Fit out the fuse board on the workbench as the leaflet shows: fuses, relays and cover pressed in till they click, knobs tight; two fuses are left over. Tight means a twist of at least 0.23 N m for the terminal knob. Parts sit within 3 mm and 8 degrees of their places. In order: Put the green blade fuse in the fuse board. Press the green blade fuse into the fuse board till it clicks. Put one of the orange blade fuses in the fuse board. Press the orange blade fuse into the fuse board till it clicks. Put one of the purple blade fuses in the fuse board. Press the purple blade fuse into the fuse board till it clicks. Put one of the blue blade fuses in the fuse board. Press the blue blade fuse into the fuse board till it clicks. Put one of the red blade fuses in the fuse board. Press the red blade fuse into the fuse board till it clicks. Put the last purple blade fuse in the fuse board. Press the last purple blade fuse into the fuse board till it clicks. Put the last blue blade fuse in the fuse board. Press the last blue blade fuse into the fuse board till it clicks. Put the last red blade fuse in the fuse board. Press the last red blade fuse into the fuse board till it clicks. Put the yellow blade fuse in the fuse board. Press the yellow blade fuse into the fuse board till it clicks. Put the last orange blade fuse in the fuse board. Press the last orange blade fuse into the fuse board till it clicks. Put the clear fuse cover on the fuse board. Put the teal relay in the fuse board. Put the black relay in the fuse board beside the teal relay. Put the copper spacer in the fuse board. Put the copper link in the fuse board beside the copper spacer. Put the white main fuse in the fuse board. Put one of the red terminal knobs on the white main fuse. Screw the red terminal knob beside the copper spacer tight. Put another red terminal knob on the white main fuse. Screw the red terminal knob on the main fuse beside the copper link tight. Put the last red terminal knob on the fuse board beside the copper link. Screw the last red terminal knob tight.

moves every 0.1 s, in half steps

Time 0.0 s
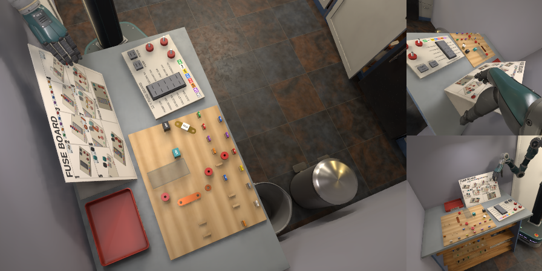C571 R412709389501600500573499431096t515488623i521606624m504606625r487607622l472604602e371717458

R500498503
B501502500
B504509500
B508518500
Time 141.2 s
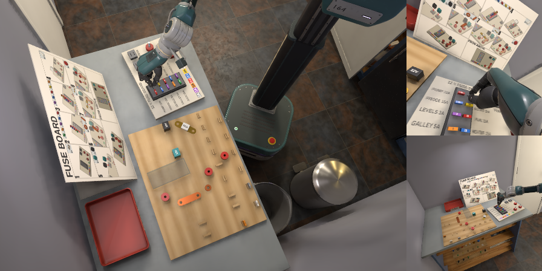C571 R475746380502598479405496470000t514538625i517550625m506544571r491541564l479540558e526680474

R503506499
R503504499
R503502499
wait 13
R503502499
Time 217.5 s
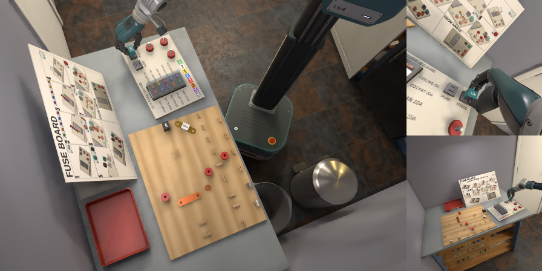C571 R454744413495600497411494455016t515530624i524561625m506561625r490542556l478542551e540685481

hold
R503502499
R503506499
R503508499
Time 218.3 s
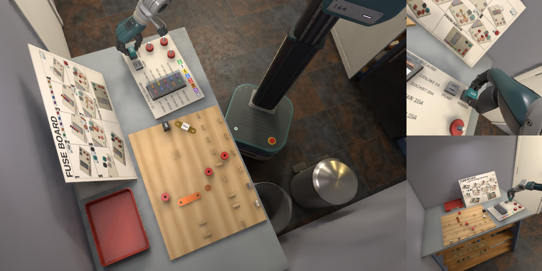C571 R454745413494600497411493455016t515530624i523561625m507561625r490543556l478542551e540686480

R503526499
R503524499
hold
R503518499i498482493m498484492
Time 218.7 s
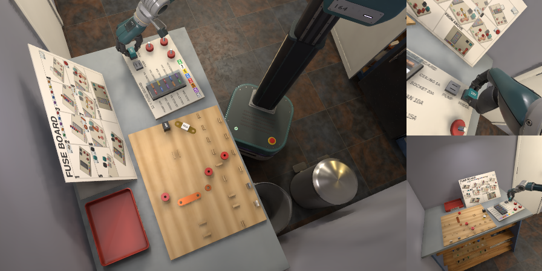C571 R454746413494600497411493455016t515530624i523560625m507561625r490543556l478542551e540686480

hold
hold
R503506499
R503494499
R503494499
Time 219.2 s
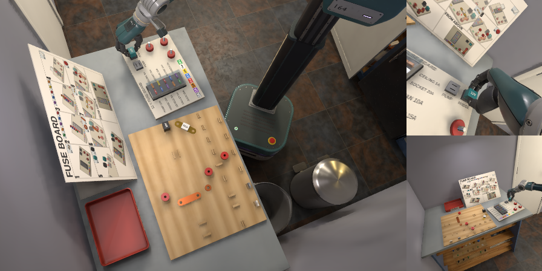C571 R454746413495600497411494455016t515530624i525560625m506561625r490543556l478542551e540686480

hold
R504494497
hold
Rt502525491i497487495m499488494
R504496497t501509498i499495499m500496499
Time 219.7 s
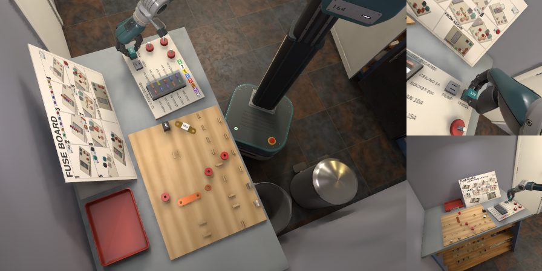C571 R454746413495600497411494455016t515530624i524561626m506561625r490543556l478542551e540686480

Rt500499500i500501500m500501500
Rt500499500m500501500
R503496499t500499499i500501499m500501499
Rt500498499i500502499m500502499
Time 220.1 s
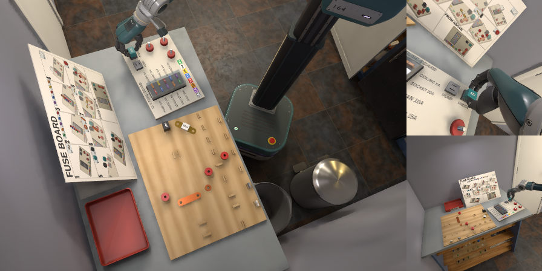C571 R454745413494600497411494455021t515527624i525563625m506564626r490543556l478542551e540686480

R502494501t501495500i500507500m500506500r500499501l500499501
R502484501t500492501i500510500m500509500r500499502l500500503
R502472497t500495501m500507500r500498506l500499504
R507458488i499503500r500499504l501497504
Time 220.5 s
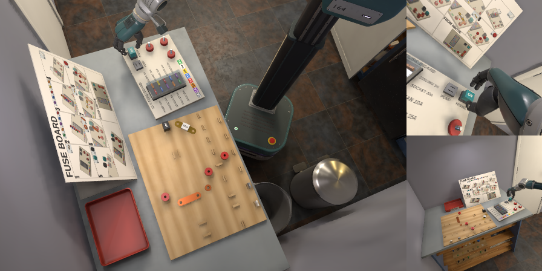C571 R454741413494600497411494455037t515520624i525573625m506572625r490541560l478541555e540685481

R514452476500502500500l501498504
R528460449t500501500r500499503l501499504e487502490
R540476424500502500500e483516477
R548488410500504500500r500499503e479528463
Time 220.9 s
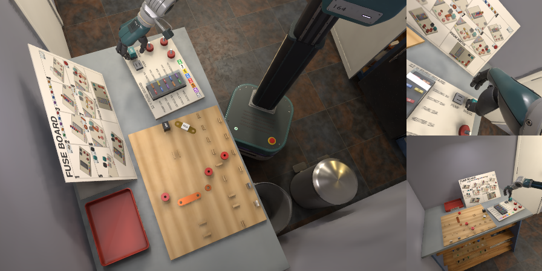C571 R461734401494600497410494456036t515521624i524572625m506573625r490540564l479539559e538685479

R549494404r500500502
R550498402500502500500
R552498403500502500500r500501501
R552498403500504500500
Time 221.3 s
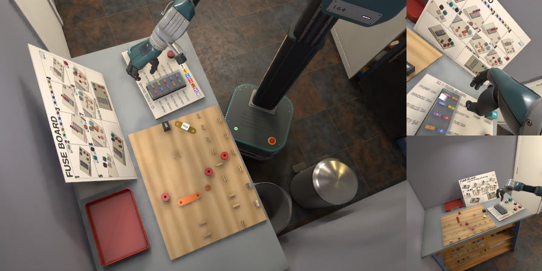C571 R471734381495600497409494458036t515521624i524572625m506573625r490540565l479539559e534693469

R552496403
R551496405500502500500
R553498406500502500500e478526424
R552498407500504500500
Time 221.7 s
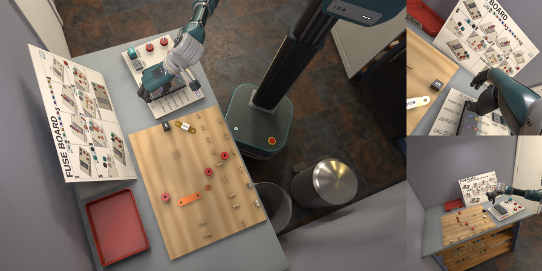C571 R482734361494600498408494460036t515521624i524572625m506573625r490540566l479539559e530700453

R549500413
R544510421
R535522437498502499500
R524534461
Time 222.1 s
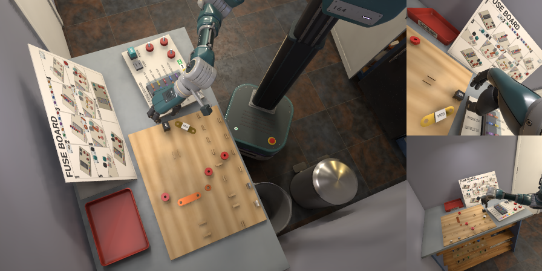C571 R490739345495600498408495462036t515521624i524572625m506573625r490540566l479539559e531707436

R512542482
R505538496
R503526502500500500500
R503512502
